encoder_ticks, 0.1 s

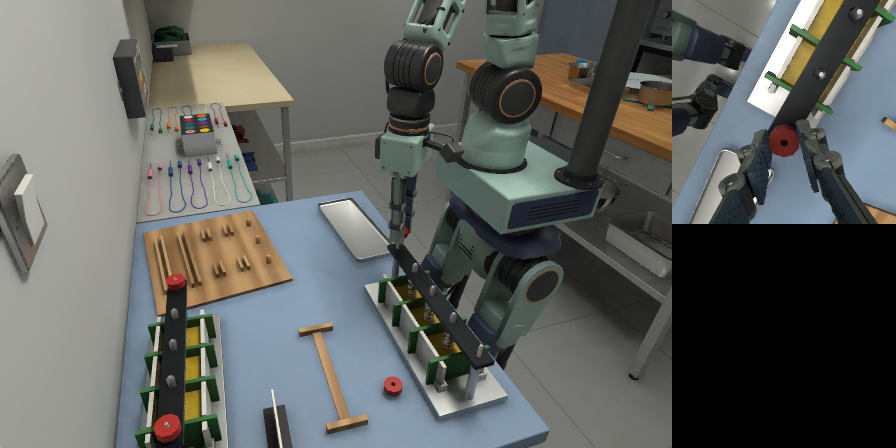R joints 8 6 35 139 -4 37 -105, 297 137 148, -1 1 -100, 70 71 0, 27. Torso joints 439. Base. Camera 615 760 586, -25 -81 -53, -96 30 1
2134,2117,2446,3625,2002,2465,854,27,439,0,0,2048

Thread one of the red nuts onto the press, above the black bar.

2134,2120,2444,3626,1998,2460,855,0,439,0,0,2048
